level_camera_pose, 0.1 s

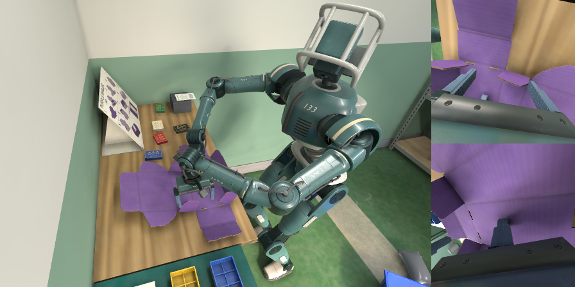R -17 817 719, 13 87 -47, -27 49 83, 0. L -28 757 594, 10 99 3, -96 10 -26, 110. Base. Camera 832, 4 63 77, 100 -6 0
R496704430513587453473549583000 L493689399510599503404510474110 B500500500

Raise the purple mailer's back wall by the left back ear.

R496709430514588455473547584000 L498686400521598506406522474110
